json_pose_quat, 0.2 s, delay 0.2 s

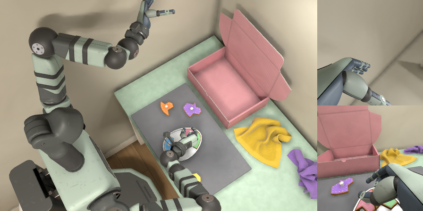R 493 3 97, 38 71 -59, 89 -46 1, 13, tips 13 21 105, 13 57 106, 5 36 62, -8 34 55. L 565 245 646, 97 -19 15, -18 -98 -6, 81, tips 13 10 103, 18 -89 104, 3 -89 105, -11 -90 102. Camera 205 -410 1473, 16 39 -91, 85 -52 -8
{"right": {"position": [0.493, 0.003, 0.097], "rotation": [0.233, -0.762, -0.463, -0.389], "gripper": 0.013, "thumb": [0.013, 0.021, 0.105], "index": [0.013, 0.057, 0.106], "middle": [0.005, 0.036, 0.062], "ring": [-0.008, 0.034, 0.055]}, "left": {"position": [0.565, 0.245, 0.646], "rotation": [0.050, 0.645, -0.083, 0.758], "gripper": 0.081, "thumb": [0.013, 0.010, 0.103], "index": [0.018, -0.089, 0.104], "middle": [0.003, -0.089, 0.105], "ring": [-0.011, -0.090, 0.102]}}

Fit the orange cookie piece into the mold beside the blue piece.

{"right": {"position": [0.477, 0.088, 0.095], "rotation": [0.279, -0.702, -0.548, -0.359], "gripper": 0.014, "index": [0.012, 0.057, 0.106], "middle": [0.005, 0.036, 0.063]}, "left": {"position": [0.565, 0.246, 0.646]}}
